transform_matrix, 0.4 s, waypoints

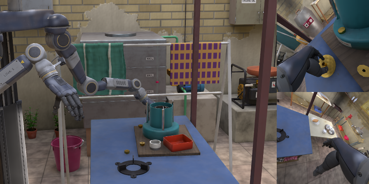R 463 -203 331, 0 0 -100, 100 0 0, 96, tips 15 -12 123, 21 106 124, 4 106 125, -13 107 122, -28 104 102. L 381 655 26, 0 0 -100, -90 -44 0, 15, tips 15 -26 124, 15 -68 126, 6 -43 73, -10 -40 65, -22 -39 58. Base. Camera 1268 -1162 735, -46 85 -26, 88 48 -1
right matrix: 0.000 1.000 -0.002 0.463 1.000 0.000 0.000 -0.203 0.000 -0.002 -1.000 0.331; gripper: 0.096; thumb: 0.015 -0.012 0.123; index: 0.021 0.106 0.124; middle: 0.004 0.106 0.125; ring: -0.013 0.107 0.122; little: -0.028 0.104 0.102
left matrix: 0.436 -0.900 -0.001 0.381 -0.900 -0.436 0.002 0.655 -0.002 0.000 -1.000 0.026; gripper: 0.015; thumb: 0.015 -0.026 0.124; index: 0.015 -0.068 0.126; middle: 0.006 -0.043 0.073; ring: -0.010 -0.040 0.065; little: -0.022 -0.039 0.058
base: 0.000 0.000 0.000

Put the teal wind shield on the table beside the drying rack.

right matrix: 0.000 1.000 -0.001 0.463 1.000 0.000 0.000 -0.204 0.000 -0.001 -1.000 0.331
left matrix: 0.437 -0.899 -0.008 0.381 -0.899 -0.437 0.000 0.655 -0.004 0.007 -1.000 0.048; thumb: 0.015 -0.027 0.124; middle: 0.007 -0.043 0.074; ring: -0.010 -0.040 0.066; little: -0.022 -0.040 0.059
